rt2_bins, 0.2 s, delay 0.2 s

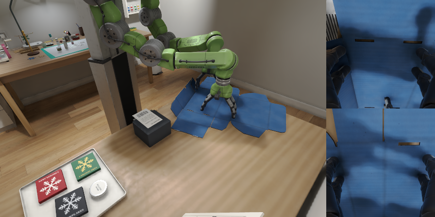R 555 -66 14, 0 0 -100, -100 0 0, 126, tips 18 -74 146, 18 75 146, -18 74 146, -18 -74 146. L 458 98 29, 1 -11 -99, 100 0 1, 111, tips 18 64 147, 18 -64 146, -18 -61 147, -18 64 147. Base. Camera 666 -798 554, -40 70 -59, 89 46 -6

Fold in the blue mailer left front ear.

0 128 128 128 128 128 128 16 128 128 128 128 128 128 128 128 128 128 128 128 144 147 147 133 128 144 82 128 122 128 128 136 128 128 136 128 128 121 128 128 128 128
